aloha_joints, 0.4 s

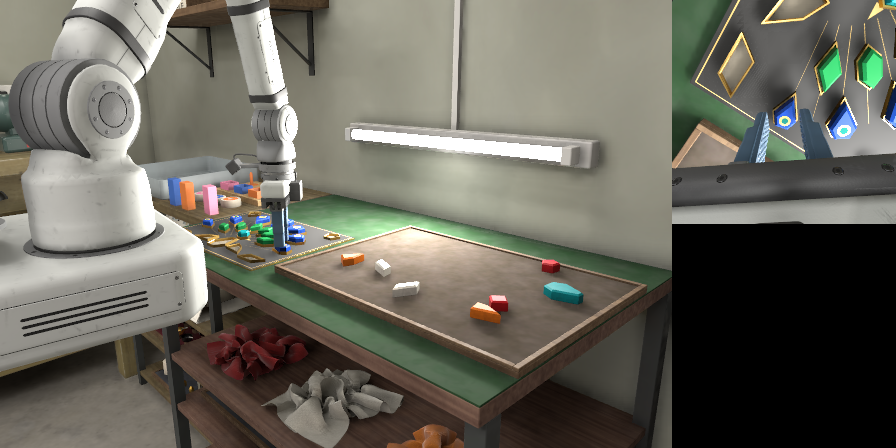R joints -29 39 125 0 16 68, 428 207 37, 0 0 -100, 62 79 0, 31. Torso joints 508. Base. Camera -53 -733 355, 53 81 -27, 83 -55 -3
[-0.511, 0.682, 2.175, -0.001, 0.284, 1.179, 0.28, 0.508, 0.000, 0.000, 0.000]

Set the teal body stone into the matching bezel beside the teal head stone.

[-0.333, 0.607, 2.177, 0.002, 0.356, 1.073, 0.47, 0.508, 0.000, 0.000, 0.000]
